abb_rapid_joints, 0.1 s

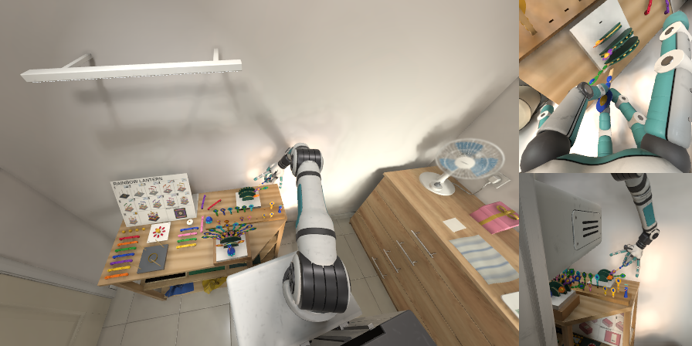R joints 23 77 55 38 62 -36, 709 -129 141, 10 55 -83, 98 -17 0, 2, tips 0 -7 146, 104 -34 136, 6 8 147, -7 8 147, -100 -33 139. Torso joints 872. Base. Camera 19 159 1038, 63 -22 -74, -32 -95 0
MoveAbsJ [23.2,77.5,55.4,38.2,61.7,-36.3], vmax, fine, tool0;
g_MoveTo 2.1;
Set_thumb [0.0,-6.9,146.2];
Set_index [104.4,-34.0,136.4];
Set_middle [6.2,7.8,147.1];
Set_ring [-7.0,7.5,147.1];
Set_little [-99.8,-32.7,139.3];
Set_torso [872.5];
Set_base [0.0,0.0,0.0];

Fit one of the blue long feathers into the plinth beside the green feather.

MoveAbsJ [23.1,81.6,51.3,41.2,63.1,-37.8], vmax, fine, tool0;
g_MoveTo 0.0;
Set_thumb [0.0,-3.9,145.2];
Set_index [100.4,-33.0,138.4];
Set_middle [3.2,4.6,144.9];
Set_ring [-3.0,4.5,145.1];
Set_little [-98.1,-31.7,140.2];
Set_base [0.1,-0.1,0.0];
